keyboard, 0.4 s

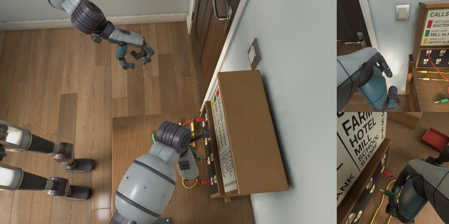R 111 959 178, 22 91 36, 10 35 -93, 1, tips 27 41 133, 27 69 136, 9 56 78. L -102 846 526, 17 89 -42, -92 -1 -39, 14, tips 24 -34 133, 26 -83 135, 9 -54 93. Base. Camera 1078, 2 93 37, 100 -2 0

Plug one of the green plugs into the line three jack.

R> d11 w1 e1 x1
